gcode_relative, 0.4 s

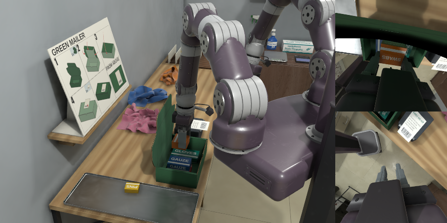R 443 -245 246, 0 26 -97, 100 0 0, 28. L 418 69 134, -1 1 -100, 63 -78 -1, 58. Base. Camera -405 717 841, 72 -50 -49, -57 -82 0

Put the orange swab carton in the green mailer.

T1 G91 G1 X0.3 Y-0.4 Z-0.2
T2 G91 G1 X49.2 Y-36.3 Z-22.0 A-0.1 B-0.1 C1.9 S50.7
